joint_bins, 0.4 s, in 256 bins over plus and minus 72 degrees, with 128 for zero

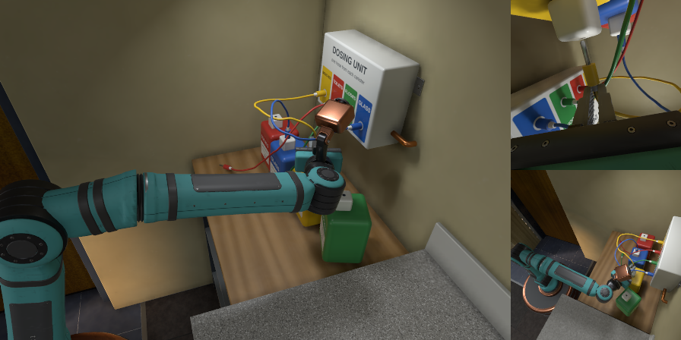R joints 16 12 90 89 68 -101, 884 -21 1118, 60 79 -9, -80 60 0, 8. Camera 340 -596 1630, 41 67 -61, 84 -53 -2

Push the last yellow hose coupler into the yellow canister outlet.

128 128 129 128 128 127 0
